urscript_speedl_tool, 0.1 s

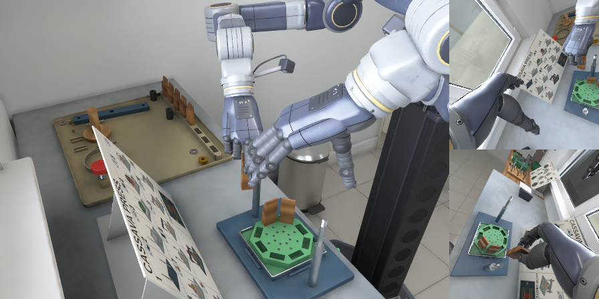R 49 503 645, 0 100 1, 13 1 -99, 9, tips 15 34 124, 24 58 126, 6 59 125, -10 43 55, -22 42 51. L 100 333 403, 0 100 0, 97 0 -22, 96, tips 15 12 123, 21 -106 124, 4 -106 125, -13 -107 122, -28 -104 102. Base. Camera 725, 0 59 81, 100 1 0

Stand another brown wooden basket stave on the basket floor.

speedl(in_tool([0.096, 0.233, 0.074, 0.00, 0.01, -0.70]), a=5) # right
rq_move(255) # right
set_thumb([0.000, 0.000, 0.000]) # right
set_index([0.000, 0.000, 0.000]) # right
set_middle([0.000, 0.000, 0.000]) # right
set_ring([0.000, 0.000, 0.000]) # right
set_little([0.000, 0.000, 0.000]) # right
speedl(in_tool([-0.003, 0.002, 0.001, 0.00, 0.00, 0.00]), a=5) # left
rq_move(0) # left
set_thumb([0.000, 0.000, 0.000]) # left
set_index([0.000, 0.000, 0.000]) # left
set_middle([0.000, 0.000, 0.000]) # left
set_ring([0.000, 0.000, 0.000]) # left
set_little([0.000, 0.000, 0.000]) # left
set_base([0.000, 0.000, 0.00])
